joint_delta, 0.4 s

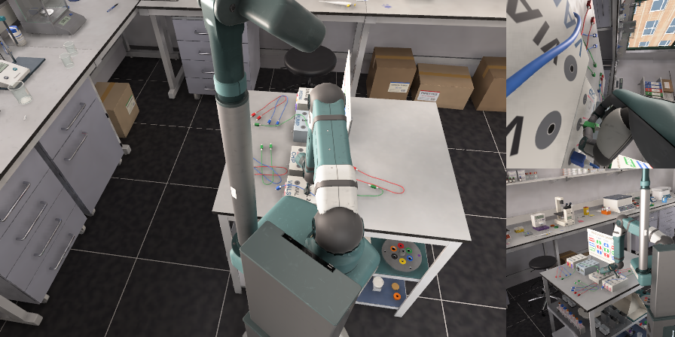R joints -40 66 113 -57 -59, 493 336 55, 72 -7 -69, 12 99 3, 2, tips 18 34 107, 18 56 108, 7 45 62. Torso joints 822. Base. Camera -366 -159 1173, 46 45 -76, 66 -75 -5

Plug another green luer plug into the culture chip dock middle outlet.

R498507503492501499t502518490i504484489m500500500 B500500500
